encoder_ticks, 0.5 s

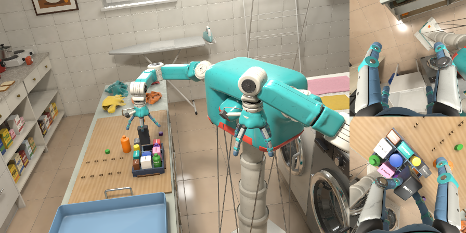R joints 43 77 -37 119 -97 95 -12, 395 -376 213, 6 -4 -100, -50 -87 0, 31, tips 0 -22 122, 76 0 122, 0 22 122, -84 0 118. L joints 77 81 -34 119 -62 115 -25, 327 321 422, 0 0 -100, 0 -100 0, 126, tips 0 73 123, 73 0 123, 0 -73 123, -73 0 123. Torso joints 561. Base. Camera 935 913 996, -44 -76 -47, -83 55 -12
2537,2926,1632,3398,945,3131,1908,31,0,-22,122,76,0,122,0,22,122,-84,0,118,2920,2967,1657,3407,1346,3357,1764,126,0,73,123,73,0,123,0,-73,123,-73,0,123,561,0,0,2048

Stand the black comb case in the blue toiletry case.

2485,2901,1600,3388,876,3074,1903,16,0,-10,117,77,0,122,0,3,114,-85,0,118,2920,2967,1657,3407,1346,3356,1763,126,0,73,123,73,0,123,0,-73,123,-73,0,123,561,0,0,2048
